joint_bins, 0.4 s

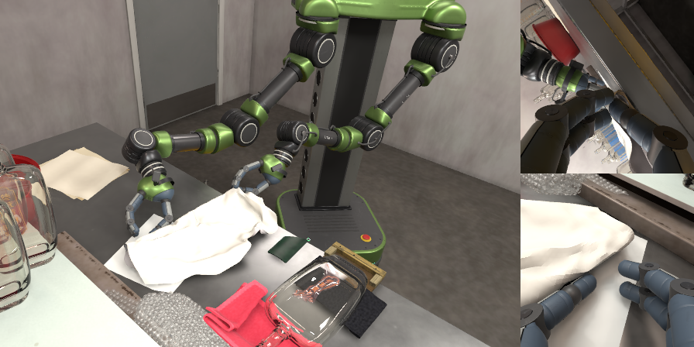R joints 55 49 54 60 -97 16, 652 -724 777, 88 -16 -44, -4 -96 27, 21, tips 0 -19 145, 12 19 147, -12 19 146. L joints -63 40 69 -23 -67 -25, 478 -491 785, 39 -89 -24, 49 42 -76, 0, tips 0 9 148, 12 -2 147, -12 -2 147. Torso joints 335. Camera 1350 -570 1403, -83 13 -55, 11 99 7

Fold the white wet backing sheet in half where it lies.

132 127 152 129 113 142 86 128 123 128 128 131 128 128 131 128 128 127 130 128 127 128 0 128 146 135 128 111 133 128 112 133 128
